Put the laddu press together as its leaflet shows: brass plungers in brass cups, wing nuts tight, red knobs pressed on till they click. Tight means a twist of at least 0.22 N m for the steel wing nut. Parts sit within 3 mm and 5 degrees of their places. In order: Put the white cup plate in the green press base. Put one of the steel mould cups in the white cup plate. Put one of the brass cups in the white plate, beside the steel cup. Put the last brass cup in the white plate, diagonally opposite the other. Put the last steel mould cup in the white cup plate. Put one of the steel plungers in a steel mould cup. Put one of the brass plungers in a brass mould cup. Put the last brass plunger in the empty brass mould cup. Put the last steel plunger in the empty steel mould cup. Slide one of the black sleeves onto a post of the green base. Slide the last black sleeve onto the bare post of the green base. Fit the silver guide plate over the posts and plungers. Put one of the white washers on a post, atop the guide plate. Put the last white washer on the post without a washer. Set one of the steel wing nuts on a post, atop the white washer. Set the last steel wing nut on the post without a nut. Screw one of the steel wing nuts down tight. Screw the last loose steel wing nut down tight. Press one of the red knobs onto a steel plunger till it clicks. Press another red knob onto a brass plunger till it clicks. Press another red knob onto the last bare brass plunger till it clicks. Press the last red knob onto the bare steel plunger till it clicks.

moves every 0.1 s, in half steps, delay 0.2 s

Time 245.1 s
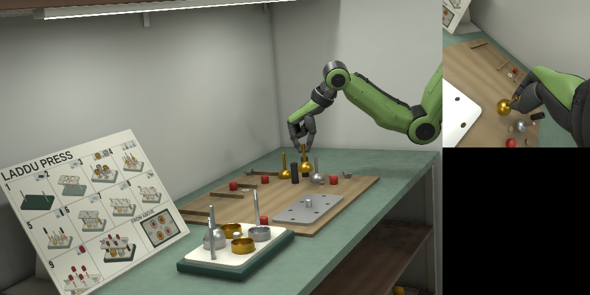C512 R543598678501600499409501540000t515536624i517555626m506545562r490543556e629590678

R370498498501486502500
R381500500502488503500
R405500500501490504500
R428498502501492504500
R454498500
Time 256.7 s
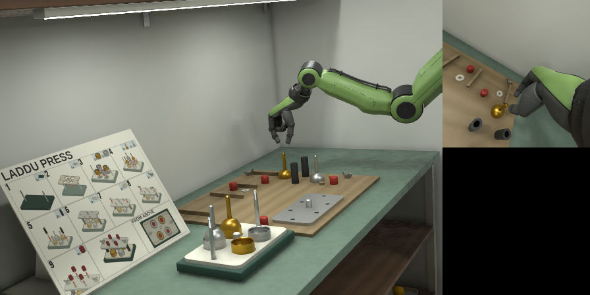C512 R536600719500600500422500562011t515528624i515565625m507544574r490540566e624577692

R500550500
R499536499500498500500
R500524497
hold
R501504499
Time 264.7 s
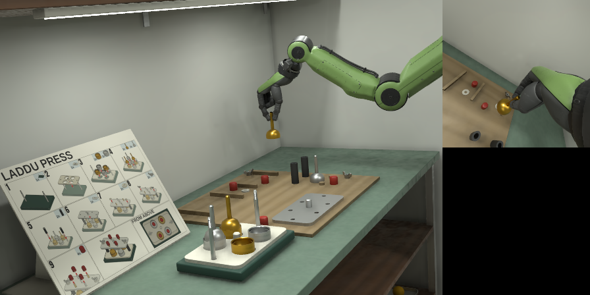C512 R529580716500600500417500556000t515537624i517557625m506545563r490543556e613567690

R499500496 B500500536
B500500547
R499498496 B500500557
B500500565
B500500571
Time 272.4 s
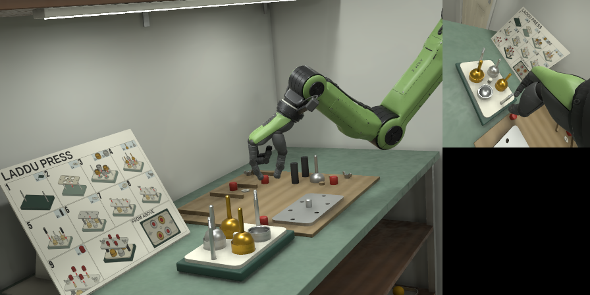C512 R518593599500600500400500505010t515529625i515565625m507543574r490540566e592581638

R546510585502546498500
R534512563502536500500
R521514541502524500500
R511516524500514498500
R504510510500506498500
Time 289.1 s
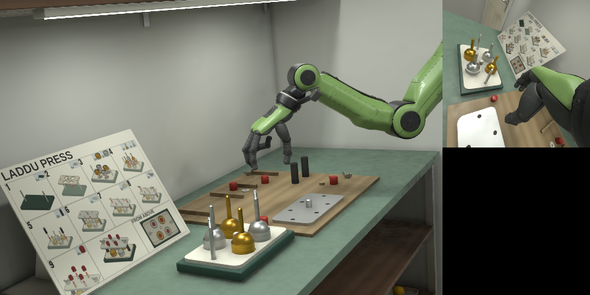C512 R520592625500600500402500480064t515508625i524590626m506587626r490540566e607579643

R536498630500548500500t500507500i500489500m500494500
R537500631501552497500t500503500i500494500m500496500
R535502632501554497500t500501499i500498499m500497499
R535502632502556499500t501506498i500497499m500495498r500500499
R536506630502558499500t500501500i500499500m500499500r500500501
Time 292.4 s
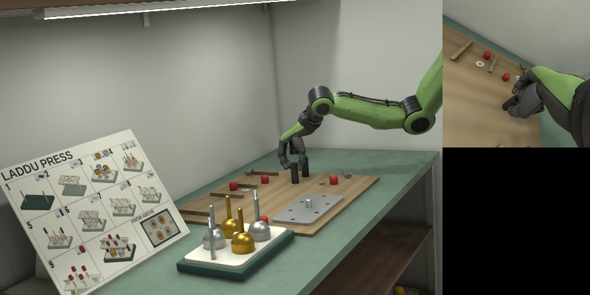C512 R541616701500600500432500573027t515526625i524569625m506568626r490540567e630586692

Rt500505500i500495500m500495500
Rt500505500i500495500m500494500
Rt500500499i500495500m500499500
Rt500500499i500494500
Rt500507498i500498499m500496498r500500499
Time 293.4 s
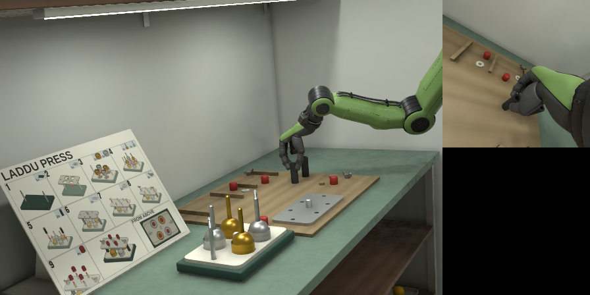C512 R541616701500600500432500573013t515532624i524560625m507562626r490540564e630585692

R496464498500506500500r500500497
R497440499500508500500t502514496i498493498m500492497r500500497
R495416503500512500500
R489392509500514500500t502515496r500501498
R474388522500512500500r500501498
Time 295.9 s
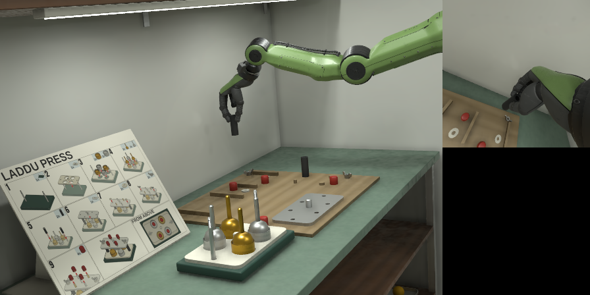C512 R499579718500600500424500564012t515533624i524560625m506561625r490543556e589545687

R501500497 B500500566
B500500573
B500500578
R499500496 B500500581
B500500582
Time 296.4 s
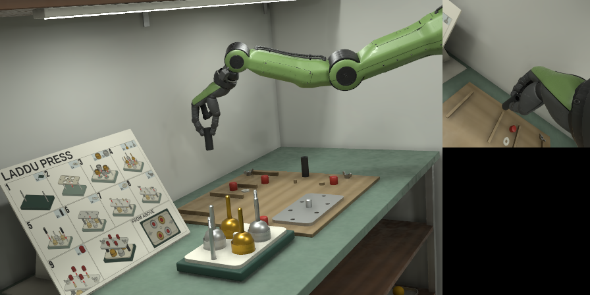C512 R481579676500600499412500547012t516533624i524560625m506561625r490543556e576545663

B500500582
R502498500 B500500580
B500500577
B500500573
Rt501517494 B500500566
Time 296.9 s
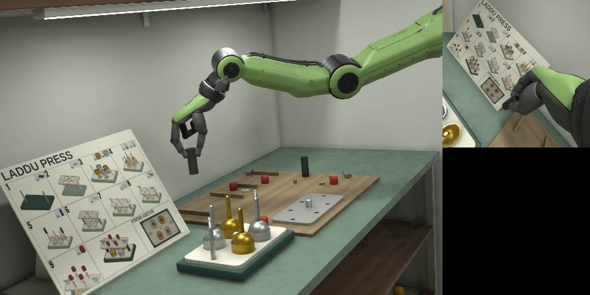C512 R473579606500600500401500516012t516533624i524560625m506561625r490543556e566545628

B500500558
R500498502 B500500550
B500500540
R499498504 B500500529
B500500519
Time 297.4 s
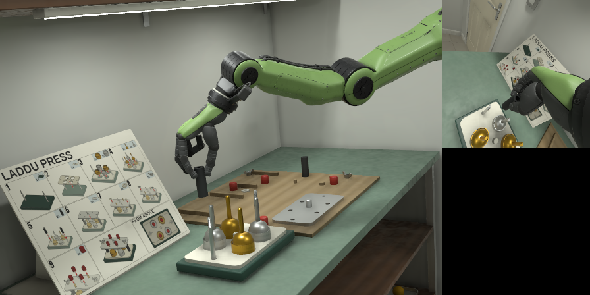C512 R480579559500600500400500494012t515533624i524560625m506561625r490543556e567545600

hold
R499500504
hold
hold
hold
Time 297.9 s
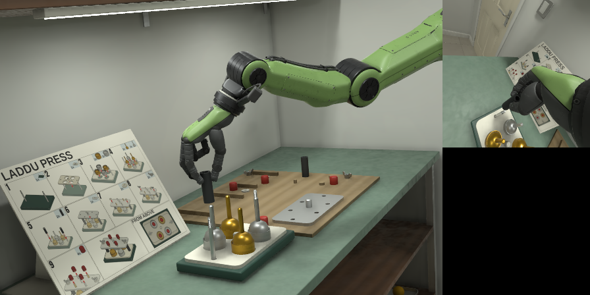C512 R482579550500600500401500490012t515533624i524560625m506561625r490543556e568545593

hold
R500500506500502500500
R500502513499504502500
R499514515499506502500
R498524512500504500500
R500524506
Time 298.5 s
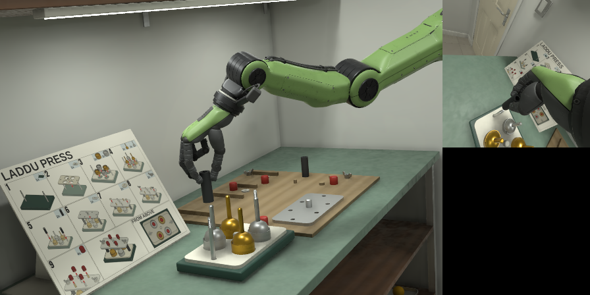C512 R482579552500600500400500492012t515533624i524560625m506561625r490543556e568546594

R499516502
R502508501500500500500
R502502501
hold
hold
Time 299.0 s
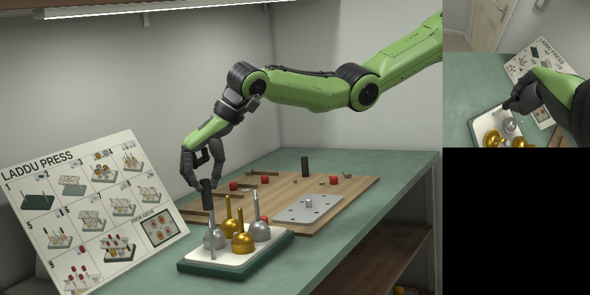C512 R482584554500600500400500494012t515533624i524560625m506561625r490543556e568548595

hold
hold
hold
R501500498
hold
R503500499
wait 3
R500502500
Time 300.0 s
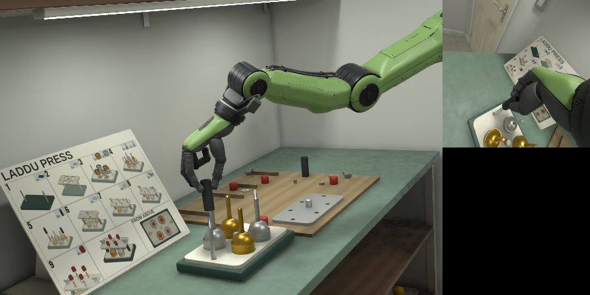C512 R482584554500600500400500494012t515533624i524560625m506561625r490543556e568548595

R500506500501498503500
R502510501501498504500
R504510501501498504500
R502508501501498503500
R502508501501498503500
R503510499
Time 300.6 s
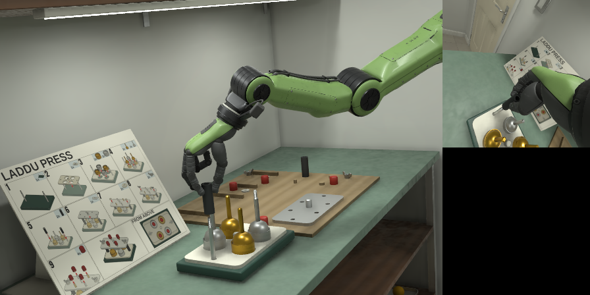C512 R482586554497600501400497492012t515533624i524560625m506561625r490543556e569551596

R501510498
R500510500
R500510500
R500510500
R500508500
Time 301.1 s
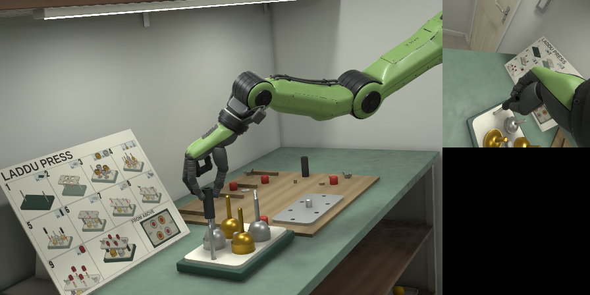C512 R482589554496600501400496492012t515533624i524560625m506561625r490543556e569552597

hold
hold
hold
R500506500
R500516500500498500500t500516495m499489495
R503530499
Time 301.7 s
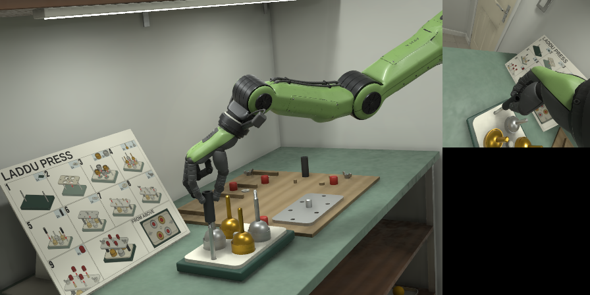C512 R482590554496600501400496492012t515533624i524560625m506561625r490543556e570553597

R503542499500498500500
R503556499500496500500
R502566501
R502564501500496500500
R504554499500494500500
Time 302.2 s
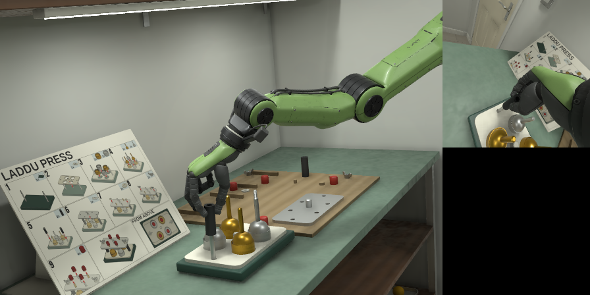C512 R482599554496600501401496490012t514533625i524560625m506561625r490543556e571555597

R504536499
R504520499
R504510499
hold
Rt503516495
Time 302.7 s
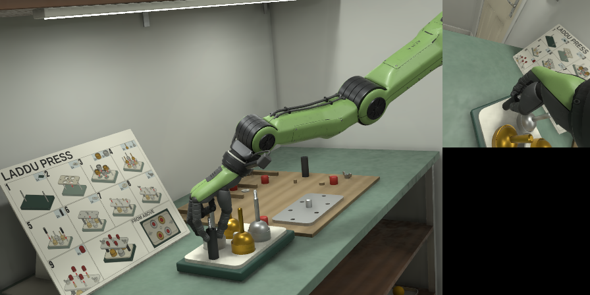C512 R482611554496600501401496487012t514533624i524560625m506561625r490543556e572556596

hold
Rt502512497i499493498m500492497
R503500499t500504499i500498499m500497499
R500496500t500499500i500501500m500501500
R500494500t500498500i499502500m500502500
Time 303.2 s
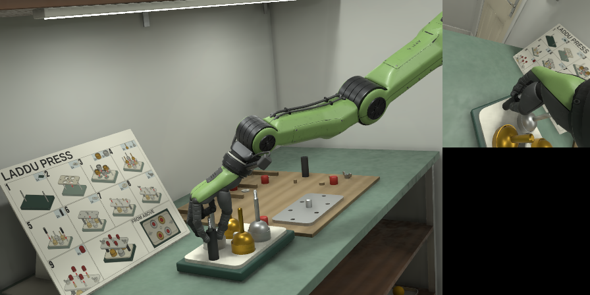C512 R482611554496600501401496487012t514533625i524560625m506561626r490543556e572556595

R500490500t500497500i499503500m500503500
R500484500499502502500t500496500i500504500m500504500
R500476500t500492500i500509500m500508500r500498504
R500458500500504500500t501493500i500506500m500506500r500499505
R502442501500504500500r500500506
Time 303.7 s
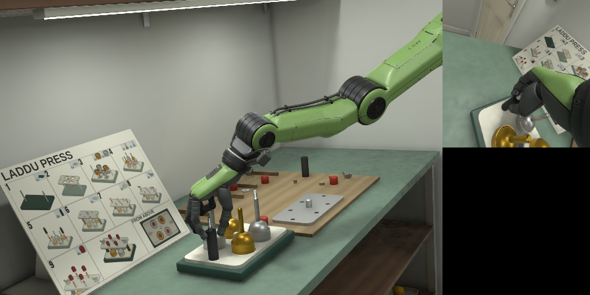C512 R482608554495600501401496487022t514529625i524565626m506566626r490543556e571556596

R508442503500506500500r500499506
R520452509501510498500
R537466522499518497500r500499503
R558478533499524497500
R581488546499530497500r500500501
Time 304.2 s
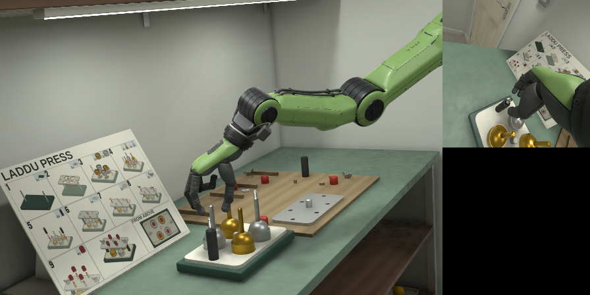C512 R485595555496600501400496494033t515523625i523570626m506571626r490540565e571557598

R597492555499536496500
R604496560499538496500
R601498557499538496500
R587500548499534496500
R568500537499528496500
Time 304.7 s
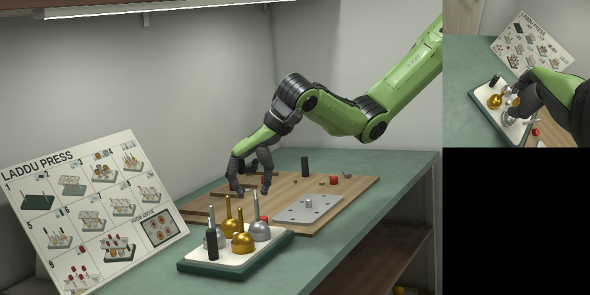C512 R508593568498600501403498524033t515523625i523570626m506571626r490540566e576571615

R546502525499520496500
R528502516501514498500
R514500509501508498500
hold
hold
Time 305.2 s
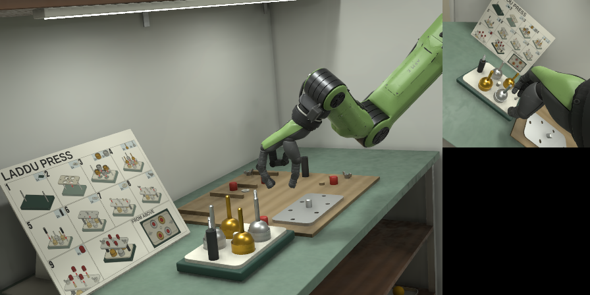C512 R521593576499600500409499542033t515523625i523570626m506571626r490540566e580575623

hold
hold
hold
B500500496
B500500486
B500500474
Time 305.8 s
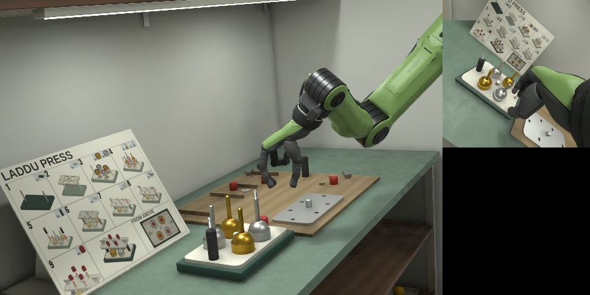C512 R522593576500600500410500543033t515523625i523570626m506571626r490540566e580575623

R499500502 B500500463
B500500454
B500500445
B500500437
R502500502 B500500430
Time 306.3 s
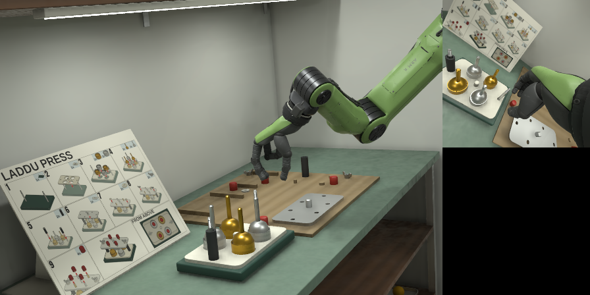C512 R519593593500600500414500552033t515523625i523570626m506571626r490540566e581575634

B500500424
B500500421
B500500419
B500500418
B500500419
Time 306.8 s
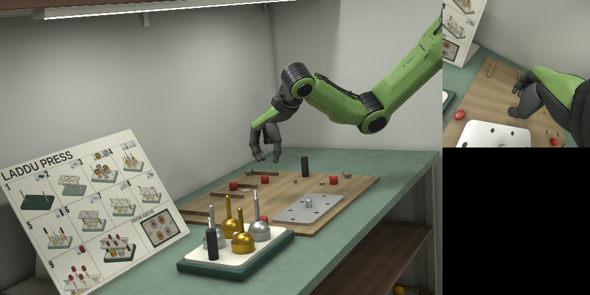C512 R520593642500600501433500574033t515523625i523570626m506571626r490540566e590575661

B500500421
B500500425
B500500431
B500500437
B500500445
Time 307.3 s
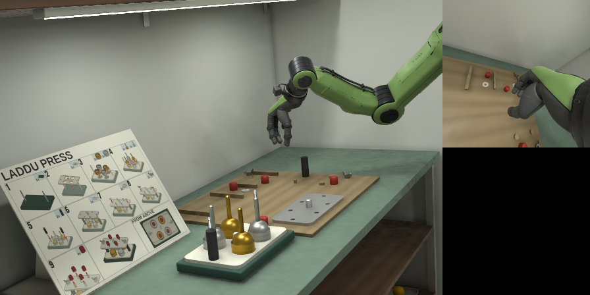C512 R534593689500600500457500590033t515523625i523570626m506571626r490540566e607575687

B500500454
R499500498 B500500464
B500500475
B500500486
R499498498
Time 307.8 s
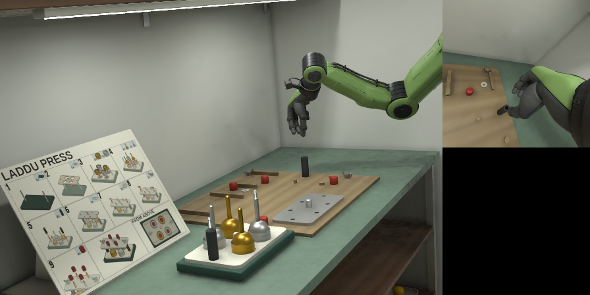C512 R549593714500600500473500596033t515523625i523570626m506571626r490540566e622575701

hold
hold
hold
hold
R502504503500502500500
R503510505500504500500
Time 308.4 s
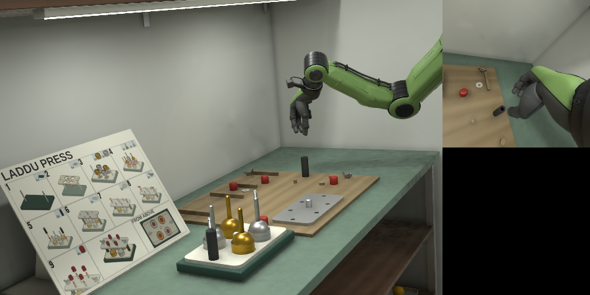C512 R551593716500600500474500597033t515523625i523570626m506571626r490540566e624575702

R505526504
R504540502500498500500
R500540500
R500528500500498500500
R499512498500498500500
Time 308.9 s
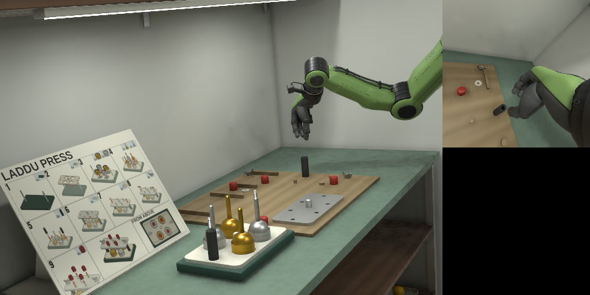C512 R551598717500600500475500597033t515523625i523570626m506571626r490540566e626577702

hold
R502500499
hold
hold
hold
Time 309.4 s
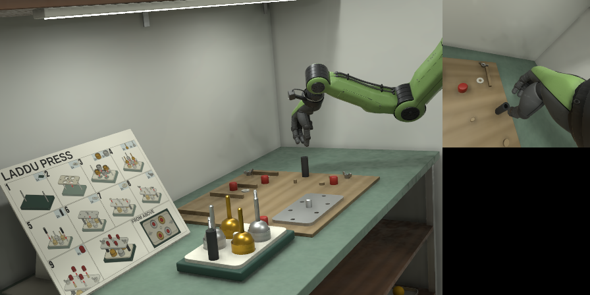C512 R551601717500600500474500597033t515523625i523570626m506571626r490540566e628578702

hold
R500506500
R497516499500498500500
R499532498500496500500
R499544498500492500500
R500550500501490502500
